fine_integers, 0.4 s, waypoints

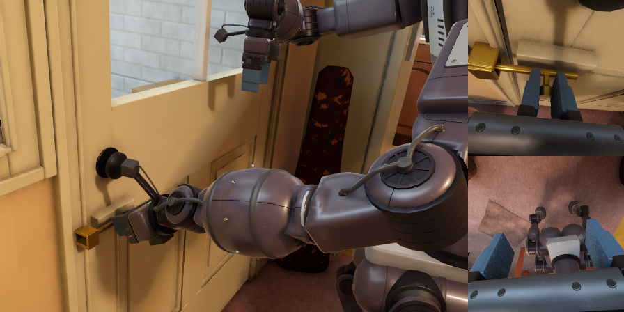R 563 33 934, 0 0 -100, 0 -100 0, 94. L 712 374 705, 83 -24 -50, -26 -96 3, 17. Camera 380 960 1126, 21 -90 -38, -96 -26 9
56298,3332,93423,-31407,7,-4,9400,71223,37367,70499,25703,-3208,14822,1707

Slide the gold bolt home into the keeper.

56355,3566,93373,-31431,6,7,9400,71317,38054,70408,26107,-2998,14993,3907
